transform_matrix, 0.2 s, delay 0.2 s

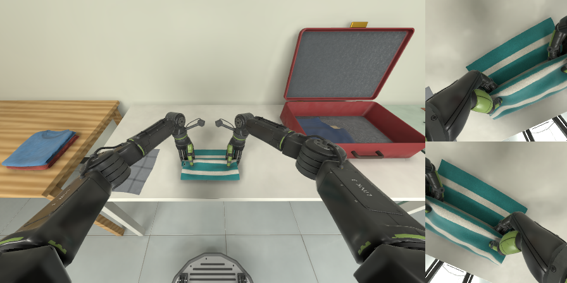R 524 -74 36, -70 21 -68, 69 0 -72, 10, tips 15 34 125, 21 59 126, 4 59 126, -13 53 122, -28 55 109. L 526 99 39, -71 -19 -68, -70 0 72, 7, tips 16 -39 124, 21 -62 126, 4 -61 125, -13 -57 122, -28 -57 109. Base. Head 0 46. Camera 105 0 625, 69 0 -72, 0 -100 0
right matrix: 0.151 0.694 -0.704 0.524 0.978 -0.002 0.209 -0.074 0.143 -0.720 -0.679 0.036; gripper: 0.010; thumb: 0.015 0.034 0.125; index: 0.021 0.059 0.126; middle: 0.004 0.059 0.126; ring: -0.013 0.053 0.122; little: -0.028 0.055 0.109
left matrix: 0.136 -0.696 -0.705 0.526 -0.981 0.003 -0.192 0.099 0.135 0.718 -0.682 0.039; gripper: 0.007; thumb: 0.016 -0.039 0.124; index: 0.021 -0.062 0.126; middle: 0.004 -0.061 0.125; ring: -0.013 -0.057 0.122; little: -0.028 -0.057 0.109
base: 0.000 0.000 0.000
head: 0.001 0.801

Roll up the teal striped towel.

right matrix: 0.146 0.722 -0.676 0.537 0.979 -0.007 0.203 -0.073 0.142 -0.692 -0.708 0.033; gripper: 0.020; thumb: 0.015 0.029 0.124; index: 0.021 0.064 0.125; middle: 0.004 0.063 0.125; ring: -0.013 0.064 0.122; little: -0.028 0.066 0.109
left matrix: 0.119 -0.729 -0.674 0.539 -0.983 0.010 -0.184 0.099 0.141 0.684 -0.716 0.035; gripper: 0.016; thumb: 0.015 -0.031 0.125; index: 0.021 -0.064 0.126; middle: 0.004 -0.063 0.125; ring: -0.013 -0.064 0.122; little: -0.028 -0.065 0.109
head: 0.001 0.799
